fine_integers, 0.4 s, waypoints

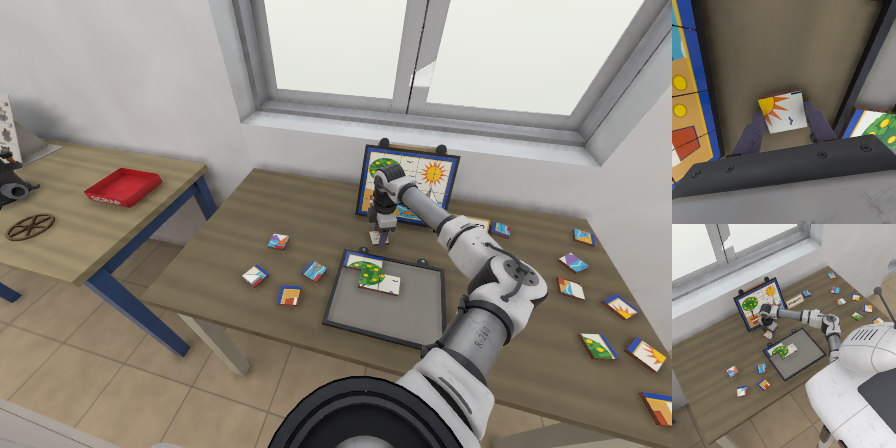R 824 28 19, 0 0 -100, -93 -36 0, 54. Base. Camera 248 21 633, 68 18 -71, 26 -97 0
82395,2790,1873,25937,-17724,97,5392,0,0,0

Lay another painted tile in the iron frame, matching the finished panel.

81116,2042,5143,25942,-17728,102,4492,38,36,2
